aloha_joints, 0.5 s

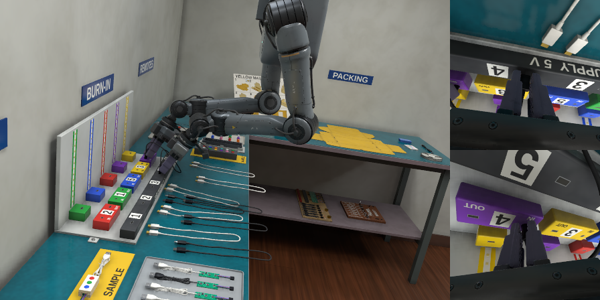R joints -8 -10 -15 91 -1 -57 -23, 453 -24 50, 42 29 -86, -57 82 0, 10. L joints -24 -3 -25 105 34 -49 -14, 366 113 50, 51 0 -86, 0 100 0, 15. Torso joints 588. Base. Camera 150 1560 605, 1 -95 -30, -99 -5 14
[-0.411, -0.054, -0.432, 1.833, 0.591, -0.854, -0.241, 0.16, -0.148, -0.170, -0.256, 1.589, -0.024, -0.992, -0.406, 0.11, 0.588, 0.000, 0.000, 0.000]

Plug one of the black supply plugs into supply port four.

[-0.407, -0.056, -0.436, 1.829, 0.598, -0.853, -0.244, 0.28, -0.147, -0.169, -0.257, 1.589, -0.023, -0.984, -0.407, 0.25, 0.589, 0.000, 0.000, 0.000]
